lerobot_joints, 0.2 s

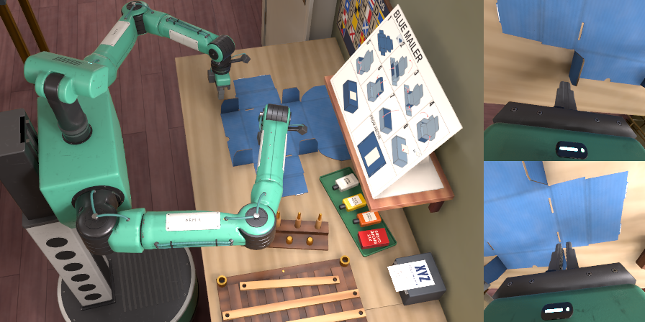R joints 90 15 -90 85 -85 86 -109, 602 24 940, -6 10 -99, -4 -99 -10, 8. L joints 75 63 -72 115 92 -95 49, 502 310 937, -7 -10 -99, -3 -99 10, 0. Torso joints 588. Base. Camera 291 -955 2373, 12 55 -82, 97 -23 -1
{"right_j1.pos": 89.9, "right_j2.pos": 15.4, "right_j3.pos": -89.7, "right_j4.pos": 84.7, "right_j5.pos": -85.3, "right_j6.pos": 85.9, "right_j7.pos": -108.6, "right_grip.pos": 7, "left_j1.pos": 75.2, "left_j2.pos": 63.3, "left_j3.pos": -72.3, "left_j4.pos": 114.7, "left_j5.pos": 92.3, "left_j6.pos": -94.9, "left_j7.pos": 48.9, "left_grip.pos": 0, "t1.pos": 587.8, "forward.pos": 0.0, "left.pos": 0.0, "turn_left.pos": 0.0}

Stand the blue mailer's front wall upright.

{"right_j1.pos": 89.3, "right_j2.pos": 8.8, "right_j3.pos": -92.3, "right_j4.pos": 72.5, "right_j5.pos": -88.5, "right_j6.pos": 86.1, "right_j7.pos": -113.9, "right_grip.pos": 35, "left_j1.pos": 74.1, "left_j2.pos": 63.7, "left_j3.pos": -74.0, "left_j4.pos": 120.0, "left_j5.pos": 86.8, "left_j6.pos": -93.9, "left_j7.pos": 53.6, "left_grip.pos": 0, "t1.pos": 589.6, "forward.pos": 0.1, "left.pos": 0.1, "turn_left.pos": 0.0}
